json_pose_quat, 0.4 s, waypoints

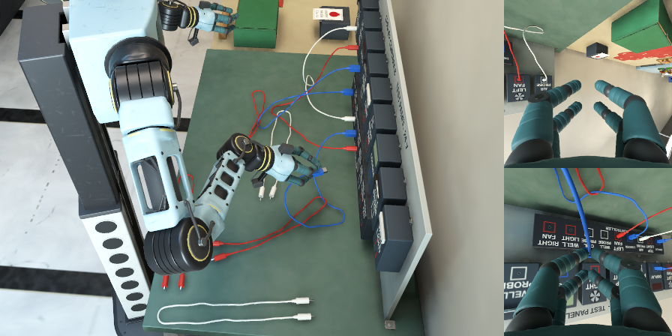R 423 -190 182, 85 4 -53, -6 100 -1, 1, tips 18 -6 131, 19 11 131, -19 6 131, -19 -5 132. L 348 421 227, 87 32 -38, -34 94 0, 18, tips 19 17 131, 19 -17 131, -19 -17 131, -19 17 131. Base. Camera 109 -920 1112, 14 63 -76, 97 -23 0
{"right": {"position": [0.423, -0.190, 0.182], "rotation": [0.484, -0.026, 0.875, 0.011], "gripper": 0.001, "thumb": [0.018, -0.006, 0.131], "index": [0.019, 0.011, 0.131], "middle": [-0.019, 0.006, 0.131], "ring": [-0.019, -0.005, 0.132]}, "left": {"position": [0.348, 0.421, 0.227], "rotation": [0.550, -0.146, 0.817, 0.096], "gripper": 0.018, "thumb": [0.019, 0.017, 0.131], "index": [0.019, -0.017, 0.131], "middle": [-0.019, -0.017, 0.131], "ring": [-0.019, 0.017, 0.131]}, "base": [0.000, 0.000, 0.000]}

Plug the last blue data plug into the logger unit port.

{"right": {"position": [0.466, -0.226, 0.226], "rotation": [0.480, 0.130, 0.864, -0.075], "gripper": 0.000, "thumb": [0.018, 0.002, 0.127], "index": [0.019, -0.004, 0.125], "middle": [-0.019, -0.008, 0.124], "ring": [-0.019, 0.008, 0.125]}, "left": {"position": [0.348, 0.422, 0.227]}}
